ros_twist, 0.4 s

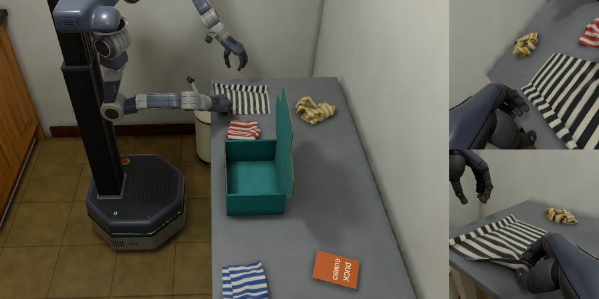R 454 -78 832, 7 53 -85, 96 20 21, 0, tips 16 44 122, 21 56 125, 4 54 124, -13 52 122, -28 54 109. L 519 121 902, 0 0 -100, -94 33 0, 33, tips 15 -23 124, 21 -71 126, 4 -71 125, -12 -71 122, -28 -73 109. Base. Camera 448 -1612 2044, 1 72 -69, 100 -2 0

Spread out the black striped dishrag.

right_twist: {linear: {x: -0.014, y: 0.000, z: 0.007}, angular: {x: 0.00, y: 0.00, z: 0.00}}
right_gripper: {position: 0.022}
right_thumb: {thumb_x: -0.004, thumb_y: -0.053, thumb_z: 0.012}
right_index: {index_x: 0.002, index_y: 0.040, index_z: 0.007}
right_middle: {middle_x: 0.000, middle_y: 0.028, middle_z: 0.005}
right_ring: {ring_x: 0.000, ring_y: 0.032, ring_z: -0.001}
right_little: {little_x: 0.000, little_y: 0.033, little_z: 0.000}
left_twist: {linear: {x: 0.000, y: 0.000, z: 0.000}, angular: {x: 0.00, y: 0.00, z: 0.00}}
left_gripper: {position: 0.033}
left_thumb: {thumb_x: 0.000, thumb_y: 0.000, thumb_z: 0.000}
left_index: {index_x: 0.000, index_y: 0.000, index_z: 0.000}
left_middle: {middle_x: 0.000, middle_y: 0.000, middle_z: 0.000}
left_ring: {ring_x: 0.000, ring_y: 0.000, ring_z: 0.000}
left_little: {little_x: 0.000, little_y: 0.000, little_z: 0.000}
cmd_vel: {linear: {x: 0.000, y: 0.000}, angular: {z: 0.000}}
